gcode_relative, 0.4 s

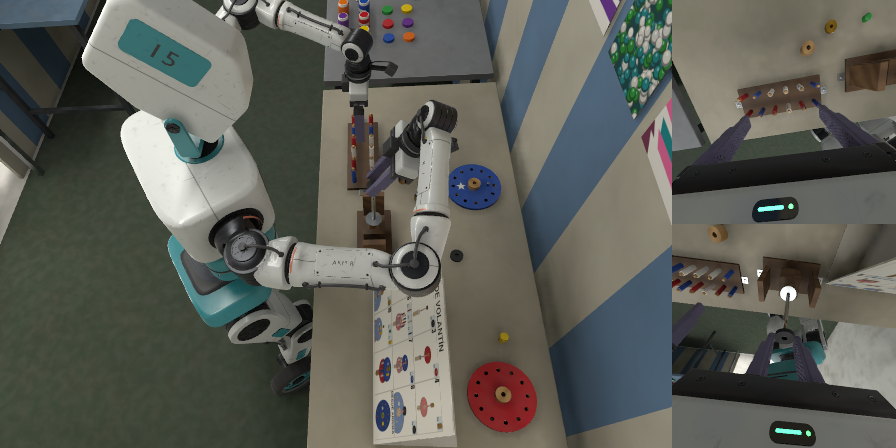R 380 -155 287, -41 28 -87, -57 -82 0, 35. L 510 106 187, -1 0 -100, -56 -83 0, 128. Base. Camera 43 -692 1226, 19 46 -87, 85 -52 -8

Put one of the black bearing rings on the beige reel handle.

T1 G91 G1 X-0.2 Y1.5 Z-8.0 A0.0 B0.0 C0.0 S26.0
